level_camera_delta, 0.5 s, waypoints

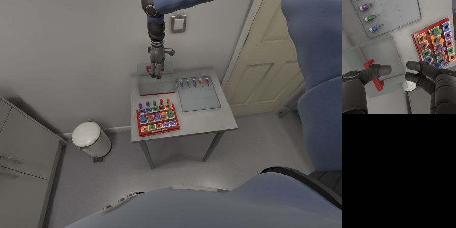R -69 639 682, -2 100 -2, -26 -3 -96, 31, tips 0 -28 159, 15 25 160, -15 25 160. Base. Head -8 57. Camera 1679, 0 84 54, 100 0 0

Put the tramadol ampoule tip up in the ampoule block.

R469497584502457499499t500501500i500500501m500501500 B500500500 E500499
